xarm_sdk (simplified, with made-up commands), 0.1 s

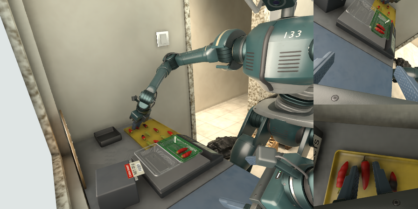R 448 -506 19, 19 -50 -84, -94 -35 0, 26. L 485 147 131, -5 -85 -52, -94 -14 32, 110. Base. Camera 780 341 438, -47 -82 -32, -84 52 -12
right.set_servo_cartesian([448.2, -505.6, 19.5, -180.0, -32.4, -69.5])
right.set_gripper_position(201)
left.set_servo_cartesian([484.9, 147.4, 130.6, 148.6, -52.3, -55.7])
left.set_gripper_position(850)
base.move(0.0, 0.0, 0.0)

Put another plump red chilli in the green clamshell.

right.set_servo_cartesian([448.4, -505.0, 19.4, -179.8, -32.4, -69.6])
left.set_servo_cartesian([484.8, 147.4, 130.4, 148.5, -52.3, -55.7])
